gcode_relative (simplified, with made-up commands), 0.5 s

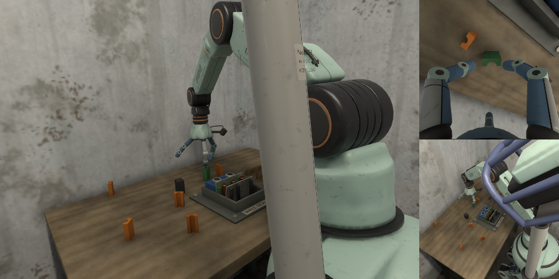R 557 -141 81, -1 0 -100, -5 100 0, 106, tips 0 -35 146, 31 18 146, -97 56 127. Base. Camera -226 421 397, 77 -59 -24, -62 -78 -6

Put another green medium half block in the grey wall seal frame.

G91 G1 X-0.4 Y5.5 Z-28.3 A0.0 B0.0 C0.5 S105.5
